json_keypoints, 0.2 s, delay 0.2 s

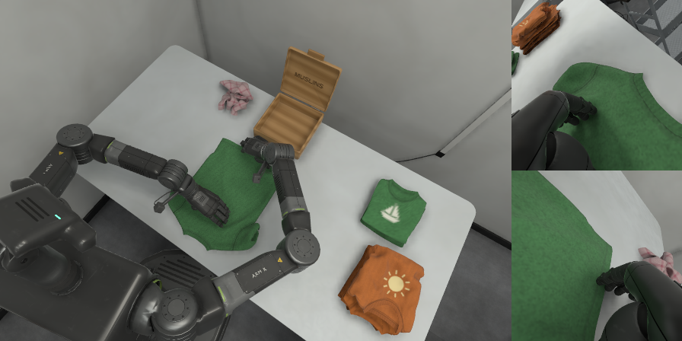R 615 -184 15, 18 -2 -98, 27 96 3, 96, tips 15 -11 123, 21 104 125, 4 104 125, -13 105 122, -27 100 105. L 351 -110 15, 0 0 -100, 19 98 0, 96, tips 15 10 124, 21 -104 125, 4 -104 126, -13 -105 122, -28 -103 103. Base. Camera 132 -381 1072, 38 15 -91, 36 -93 -1
{"right": {"points": [593.5, -181.3, 132.8, 599.0, -239.6, 13.1, 630.8, -128.1, 16.4], "thumb": [15.4, -10.7, 123.4], "index": [21.3, 103.7, 124.9], "middle": [3.6, 104.1, 125.5], "ring": [-12.7, 105.1, 121.6], "little": [-27.2, 100.0, 104.6]}, "left": {"points": [351.1, -109.4, 135.5, 361.9, -53.1, 15.2, 339.4, -166.8, 15.8], "thumb": [14.8, 10.5, 123.5], "index": [21.0, -104.1, 124.7], "middle": [4.2, -104.4, 125.5], "ring": [-13.0, -104.7, 122.0], "little": [-28.3, -103.2, 102.8]}, "base": [0.0, 0.0, 0.000]}

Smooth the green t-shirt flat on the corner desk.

{"right": {"points": [592.6, -182.6, 149.2, 598.0, -239.4, 29.1, 629.4, -129.3, 33.1], "thumb": [17.2, -5.9, 125.1], "index": [21.3, 101.7, 125.9], "middle": [3.6, 102.1, 125.5], "ring": [-12.7, 102.1, 121.6], "little": [-28.2, 101.0, 104.5]}, "left": {"points": [350.9, -111.0, 152.5, 361.6, -53.4, 32.7, 338.8, -167.2, 32.2], "thumb": [14.8, 7.5, 124.5], "index": [21.0, -101.1, 125.7], "middle": [3.9, -102.5, 126.0], "ring": [-13.0, -102.7, 122.0], "little": [-28.0, -103.0, 103.3]}, "base": [0.1, 0.0, 0.000]}
